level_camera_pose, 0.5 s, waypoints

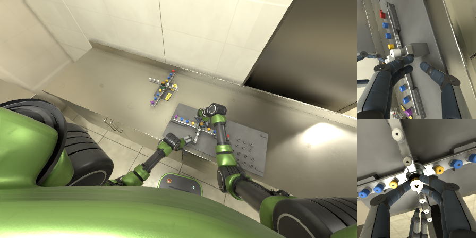R 166 837 415, 5 100 -4, 81 -6 -58, 16, tips 0 -19 144, 12 14 146, -12 14 146. L 77 877 299, 67 62 41, -53 79 -32, 13, tips 0 16 145, 12 -14 146, -12 -14 146. Base. Camera 941, 0 88 47, 100 0 0
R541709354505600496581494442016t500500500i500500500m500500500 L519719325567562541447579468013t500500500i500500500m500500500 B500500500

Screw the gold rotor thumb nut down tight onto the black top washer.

R541709354502600496529496404003t500499500i500501500m500501500
